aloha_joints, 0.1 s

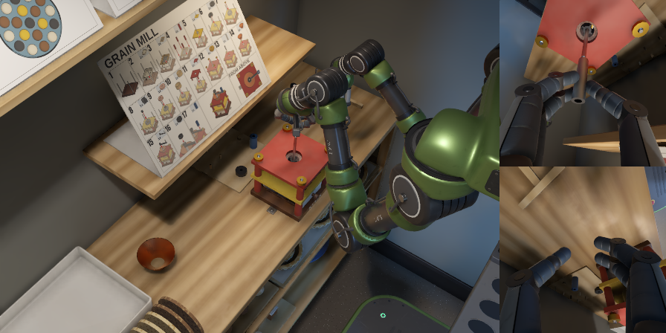R joints 6 6 120 -7 -85 -155, 534 -263 140, 8 15 -98, -87 49 0, 29, tips 0 -24 145, 12 23 146, -12 23 146. L joints -29 20 129 -22 -109 -126, 509 -11 288, 17 -38 -91, 86 50 -5, 6, tips 0 11 145, 12 -13 146, -12 -11 146. Torso joints 639. Base. Camera -57 991 1427, 38 -53 -76, -81 -59 1
[-0.504, 0.350, 2.245, -0.384, -1.894, -2.201, 0.05, 0.000, 0.011, 0.145, 0.012, -0.013, 0.146, -0.012, -0.011, 0.146, 0.111, 0.097, 2.099, -0.128, -1.491, -2.711, 0.23, 0.000, -0.024, 0.145, 0.012, 0.023, 0.146, -0.012, 0.023, 0.146, 0.639, 0.000, 0.000, 0.000]

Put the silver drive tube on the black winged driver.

[-0.506, 0.263, 2.215, -0.374, -1.786, -2.156, 0.00, 0.000, 0.005, 0.142, 0.012, -0.008, 0.144, -0.012, -0.006, 0.144, 0.111, 0.097, 2.099, -0.128, -1.491, -2.711, 0.23, 0.000, -0.024, 0.146, 0.012, 0.023, 0.146, -0.012, 0.022, 0.147, 0.639, 0.000, 0.000, 0.000]
